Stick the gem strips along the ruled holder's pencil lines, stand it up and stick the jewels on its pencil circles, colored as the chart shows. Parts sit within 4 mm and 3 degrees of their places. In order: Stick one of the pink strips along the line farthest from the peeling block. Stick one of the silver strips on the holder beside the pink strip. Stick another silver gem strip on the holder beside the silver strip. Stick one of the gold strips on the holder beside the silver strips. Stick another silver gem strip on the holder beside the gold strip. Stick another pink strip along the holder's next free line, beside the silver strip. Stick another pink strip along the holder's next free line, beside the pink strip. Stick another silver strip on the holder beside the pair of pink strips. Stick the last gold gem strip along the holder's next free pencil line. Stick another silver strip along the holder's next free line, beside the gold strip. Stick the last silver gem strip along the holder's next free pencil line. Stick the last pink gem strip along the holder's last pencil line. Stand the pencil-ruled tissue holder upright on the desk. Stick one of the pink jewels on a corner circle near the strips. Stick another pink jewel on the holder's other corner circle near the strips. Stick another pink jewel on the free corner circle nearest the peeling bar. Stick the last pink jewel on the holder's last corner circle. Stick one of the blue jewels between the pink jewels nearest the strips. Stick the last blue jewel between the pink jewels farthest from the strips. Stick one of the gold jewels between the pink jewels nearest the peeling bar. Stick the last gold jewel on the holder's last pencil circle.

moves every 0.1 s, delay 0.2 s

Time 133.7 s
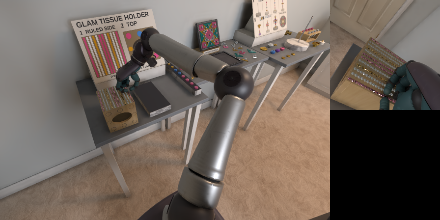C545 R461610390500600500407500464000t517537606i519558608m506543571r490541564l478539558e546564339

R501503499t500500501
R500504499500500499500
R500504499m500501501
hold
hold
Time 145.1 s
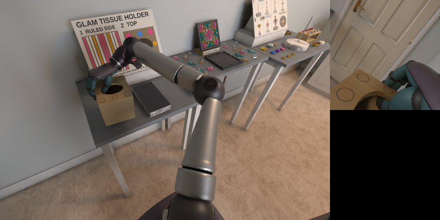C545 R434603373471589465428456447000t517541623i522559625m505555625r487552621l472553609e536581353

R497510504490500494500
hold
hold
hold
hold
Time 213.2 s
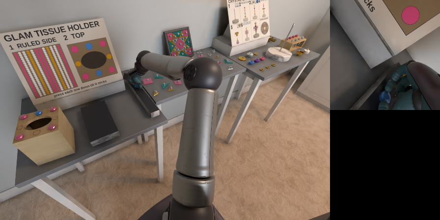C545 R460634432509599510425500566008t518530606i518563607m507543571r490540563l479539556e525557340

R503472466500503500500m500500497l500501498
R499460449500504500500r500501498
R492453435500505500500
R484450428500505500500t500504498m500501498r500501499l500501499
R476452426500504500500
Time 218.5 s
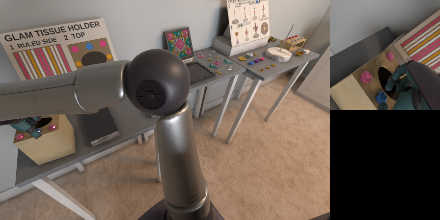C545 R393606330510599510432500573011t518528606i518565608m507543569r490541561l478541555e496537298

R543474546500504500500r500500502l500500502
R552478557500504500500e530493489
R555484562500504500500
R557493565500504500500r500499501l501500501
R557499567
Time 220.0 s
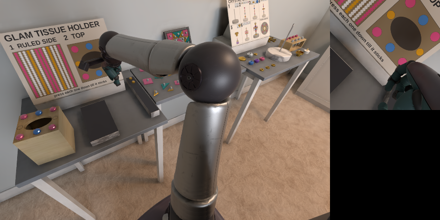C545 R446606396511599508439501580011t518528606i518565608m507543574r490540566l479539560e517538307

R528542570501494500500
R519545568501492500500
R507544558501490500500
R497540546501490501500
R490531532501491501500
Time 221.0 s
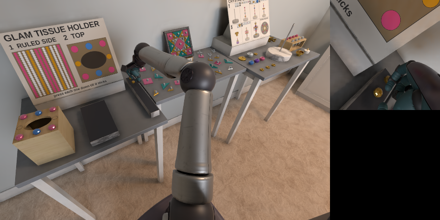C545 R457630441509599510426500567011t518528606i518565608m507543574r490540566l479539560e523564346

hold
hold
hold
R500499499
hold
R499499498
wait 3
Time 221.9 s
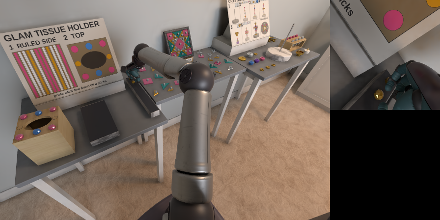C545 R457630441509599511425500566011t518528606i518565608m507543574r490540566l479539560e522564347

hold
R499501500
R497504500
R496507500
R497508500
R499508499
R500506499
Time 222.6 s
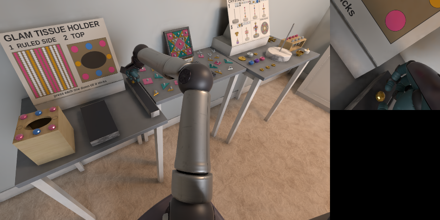C545 R456632441509599511425500566011t518528606i518565608m507543574r490540566l479539560e522565347

R500504499
hold
hold
hold
hold
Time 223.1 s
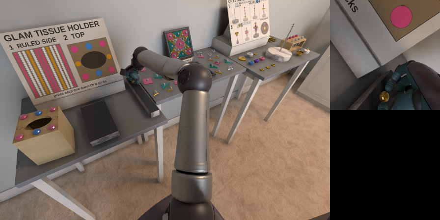C545 R455634442509599511425500566011t518528606i518565608m507543574r490540566l479539560e522565347

hold
R500500499i500501500
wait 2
R500500499t500505500i500496500
hold
Ri500495500
Ri501495500
Rt500497500
Rt500498500i500499500
Rt500501498i500498498m500500498r500501498l500500498
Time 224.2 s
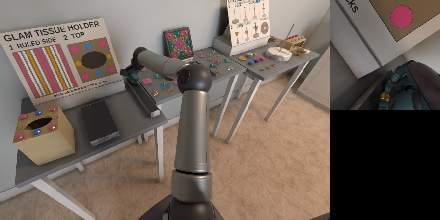C545 R455634442509599511425500566005t518532606i518561608m507543574r490540566l479539560e521565348

Ri500498498m500500497r500500497
Rt500504499i500496499m500500497l501500497
Rm500500497r500500497
Rm500500497r500500497l501500498
Ri501496498m500500497l500500498
R501498499m500500497r500500497l500500498
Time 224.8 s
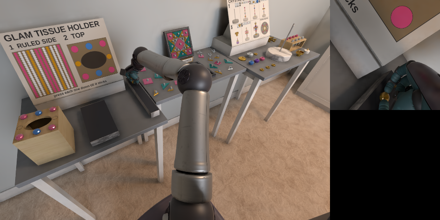C545 R455634442509599511425500566005t517533606i518561608m507544570r490540562l479540557e521565348

R501495499m500500497l500500498
R505489496500502500500m500500497r500501498l500501498
R511480492500505501500m500501498r500501498
R515469480500509501500e509472477
R514456465500512500500e507457462
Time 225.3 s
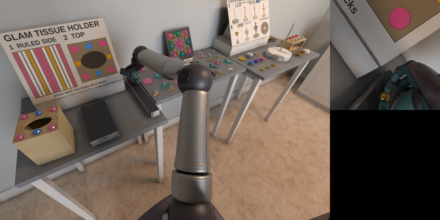C545 R456632441510599510426500567005t517533606i518561607m507544566r490540559l478540553e522565347

R505449450500512500500r500501499l500501499
R493447441500511500500
R481452435500508500500
R471456433
R465461432499503499500
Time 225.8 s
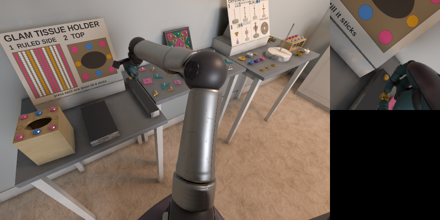C545 R458615425510599510436499577005t517533606i518561607m507544565r490542557l478542552e523549332

R461465432
R457470432
R454474432e487484463
R452477432500499500500e488488469
R450481432500498500500
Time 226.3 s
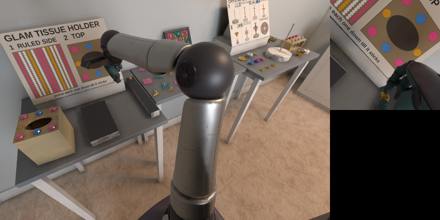C545 R442604396511599509440500580005t517533606i518561607m507544565r490542557l478542552e515539308

R449486432500497500500
R448492433500496500500
R447499434499496500500
R446507435499496501500
R450513440499496501500
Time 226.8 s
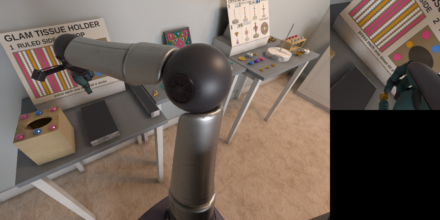C545 R421598369511599509437500578005t517533606i518561607m507544565r490542557l478542552e510535297

R458518449500496500500
R468519461500496500500
R477517472
R485512482500498501500
hold
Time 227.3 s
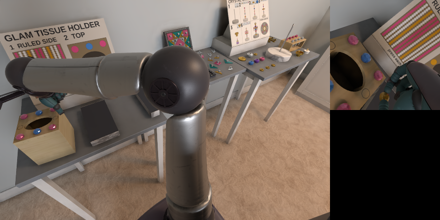C545 R404604349511599509433500574005t517533606i518561607m507544565r490542557l478542552e502535298

hold
hold
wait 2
Rt501503498i500497499r500501500
R502499500
R503499501
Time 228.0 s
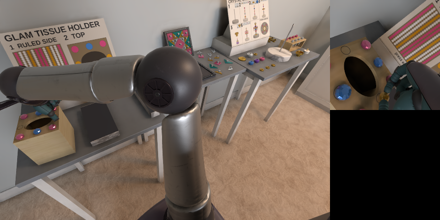C545 R400606345510599509432500574005t517533606i518561607m507544565r490542557l478542552e500536298

hold
hold
hold
hold
R501501500e500502505
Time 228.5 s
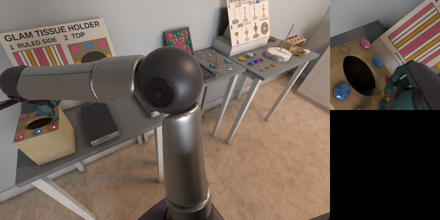C545 R401606346510599509432500574005t518533606i518561608m507544565r490542557l478542552e500536298

R500503500
R500504500
R501504499
R501504499
R501504500
R501504500
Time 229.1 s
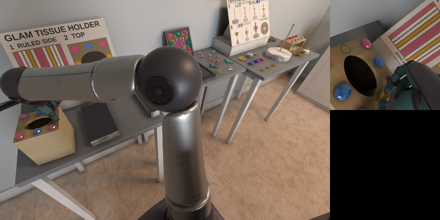C545 R401607346510599509432500574005t518533606i518561608m507544565r490542557l478542552e500536299

R501503500
hold
hold
hold
hold
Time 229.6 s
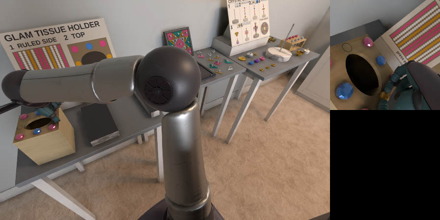C545 R400609346510599509432500574005t518533606i518561608m507544565r490542557l478542552e500536300

Rt500501499i501498499
R502499500t500500501i500499500
Rt500497501i500502500
R501498500t500496500i499504500
R502496499
R501493499m500500501r500500501l500500501
R502489499i500501500m500499504r500500502
R503487501t499499501m500500506r500500504l501498505
R510483509499499501500m500500506r499500504
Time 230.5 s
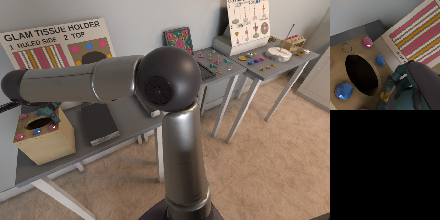C545 R401608346510599509432500574011t518529606i517565608m507545565r490542557l478542552e500536299

R520479519m499500505r500498505l500499503
R534475534497499503500l500500502
R547473547496498504500m500500502r500498504l500500502
R556477558496498505500r500500502
R560482564496498505500m500500501e529499504
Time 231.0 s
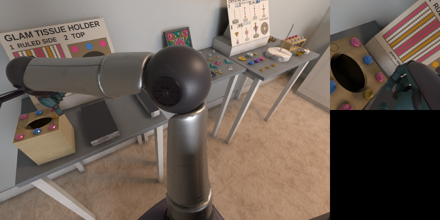C545 R405602351509599508432500573011t517528607i518565608m506544573r490541564l478540557e504535298

R561491567496498505500l500499501e527503514
R561497569496499504500e526507524
R559505570496499504500e526512532
R557511570497499504500
R555518572498499503500
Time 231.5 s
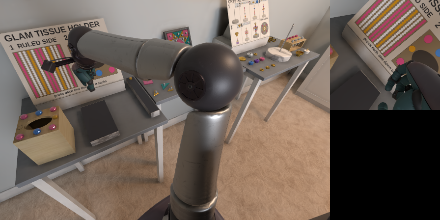C545 R427596375502600502430500571011t517528607i518565608m506544574r490541566l478539559e515535300

R551523572498499503500
R546529573498499502500
R541534573
R533539574
R524544573500500501500
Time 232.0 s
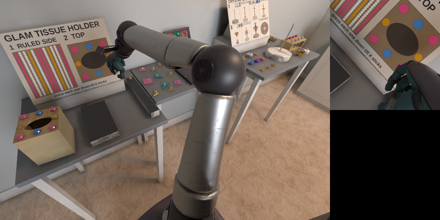C545 R447603403498600498429500570011t517528607i518565608m506544574r490541566l478539560e524544317

R512549572501500500500
R501552568
R490549558502501498500
R484543545503501498500
R481532531503501498500
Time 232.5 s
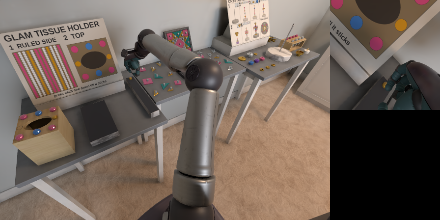C545 R457617436497600497428500569011t517528607i518565608m506544574r490541566l478539560e525560344

R484522520
R489512511502501499500
R494506505
hold
hold
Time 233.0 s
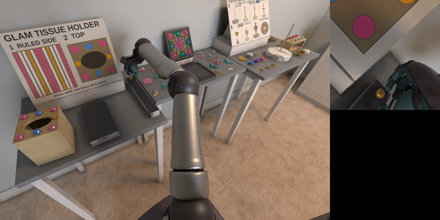C545 R452630449499600499429500570011t517528607i518565608m506544574r490541566l478539560e514575353

hold
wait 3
R499498498
hold
hold
R500499499
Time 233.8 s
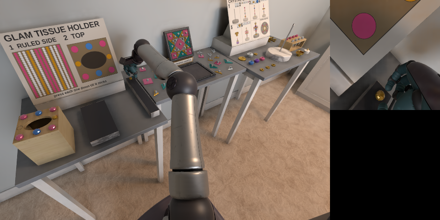C545 R451631450500600500429500570011t517528607i518565608m506544574r490541566l478539560e513576354

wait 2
R499502500
R497504500
R497507500
R498508500
R499508500
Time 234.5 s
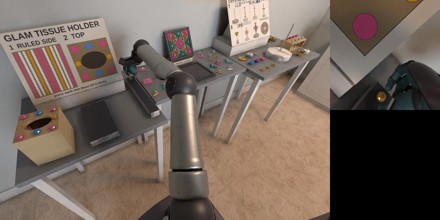C545 R450632450500600500429500570011t517528607i518565608m506544574r490541566l478539560e513576354

R500506500
R500504499
hold
hold
hold
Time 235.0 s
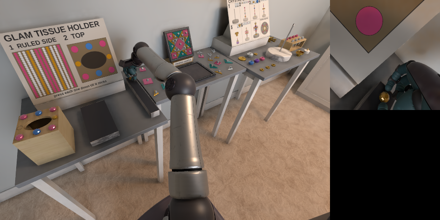C545 R450634450500600500429500570011t517528607i518565608m506544574r490541566l478539560e513577354

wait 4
Rt500505500i500495500
hold
R501500499
Ri500495500
Rt500498499i500499499
Rt501500498i501497498m500500498r500500498l501501498
Rt501501498i501497498m500500497r500500497
Rt501503499i501496499m500500497l501501497
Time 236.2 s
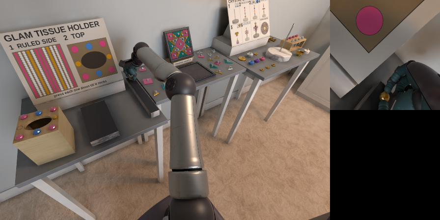C545 R450634450500600500429500570005t517532607i518562608m506544574r490541566l478539560e513577354

R500497499t500503500m500500497r500500497
R500495499i500496499m500500497r500500497l500500498
R504489495m500500497l500500498e506496498
R511480489500501500500t500504499i500496499m500500497r500500497l500500498
R519467477500502500500t500504498m500500497l500501498
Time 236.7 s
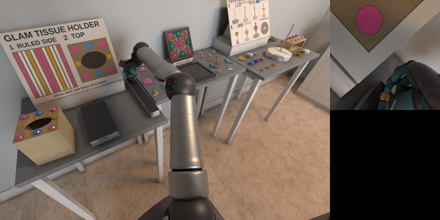C545 R450634450500600500429500570005t518532606i518560607m506544570r490541562l479540556e513577354

R523454463500503500500
R519445449i501495498m500501498r500501498l500501498
R508442438500501500500
R495445432500499500500
R482450429500497500500
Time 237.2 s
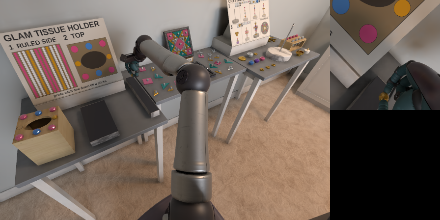C545 R456621441500600500431499572005t518532606i518560608m506544566r490541559l478541553e522563346

R470455428499496500500
R462460428499495500500e494467457
R455465428499494500500e491473461
R451470429499493500500
R447474430499492500500
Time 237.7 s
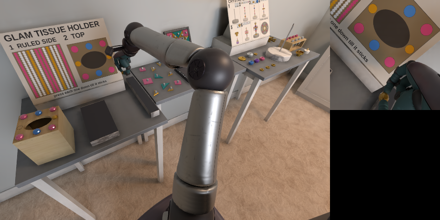C545 R449601414499600501429499570005t518532606i518560608m506545565r490541558l478541552e524544326

R444478432500491500500
R442482433500491500500
R440486433500491500500
R438490434500490500500
R437495435500490500500e476500498
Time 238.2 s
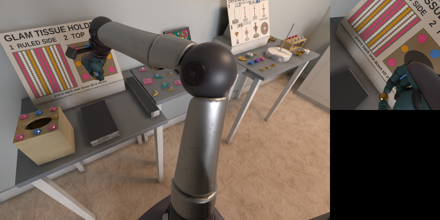C545 R427594384500600500422499563005t518532606i518560608m506545565r490541558l478541552e516539309

R437500436500489500500
R436506437500489500500
R437513439500489500500
R437521440500488501500
R443526445500488501500
